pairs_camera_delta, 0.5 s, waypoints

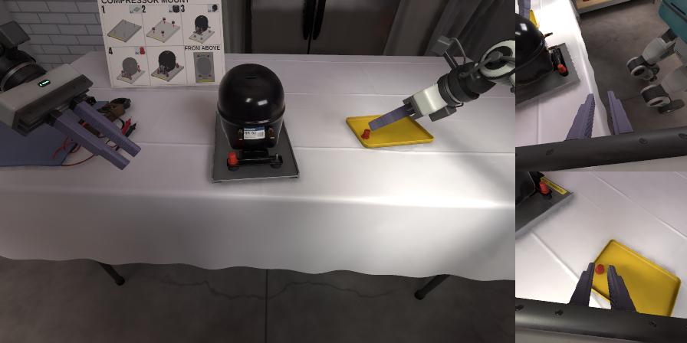R 312 -126 633, -37 19 91, 82 -39 42, 25. L -238 -30 446, 68 62 39, -21 67 -71, 25. Base. Head 3 44. Camera 1166, 0 -72 -69

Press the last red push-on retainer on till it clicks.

R: position x=-6 y=+11 z=+22 rotation rx=+0.1 ry=+0.3 rz=-0.1
